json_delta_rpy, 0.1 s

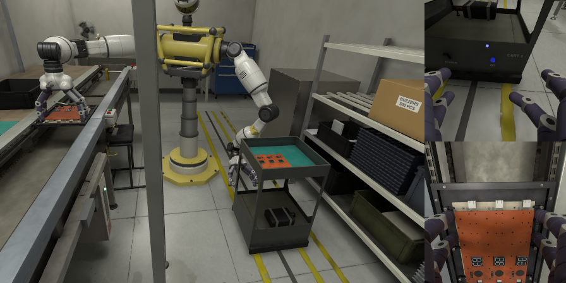R 862 -433 775, 0 0 -100, 44 -90 0, 179, tips 29 -104 236, 29 100 236, -29 101 236, -29 -104 234. L 298 557 157, 75 41 -52, 49 -87 2, 201, tips 29 115 234, 29 -112 234, -29 -112 234, -29 46 235. Camera 1899 676 1287, -87 -21 -44, -26 96 5

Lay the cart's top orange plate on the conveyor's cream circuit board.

{"right": {"position": {"x": -1.4, "y": 0.5, "z": 13.8}, "rotation": {"roll": 0.1, "pitch": -0.4, "yaw": 0.0}, "grip": 0.91}, "left": {"position": {"x": -1.3, "y": 1.6, "z": -1.8}, "rotation": {"roll": 0.3, "pitch": 0.1, "yaw": -0.2}}}
